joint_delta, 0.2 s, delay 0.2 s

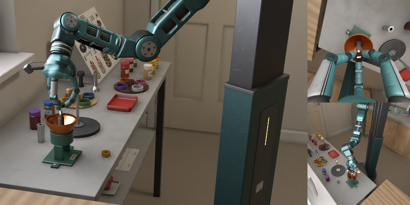R joints -61 38 78 33 -91 130, 281 489 187, 0 0 -100, 48 -88 0, 16, tips 0 -16 151, 15 8 151, -14 8 151. Torso joints 751. Base. Camera -842 1385 774, 60 -71 -38, -76 -65 4

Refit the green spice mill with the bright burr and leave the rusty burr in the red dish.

R447384691505565494485t500524486i470483477m530483477 B500500500
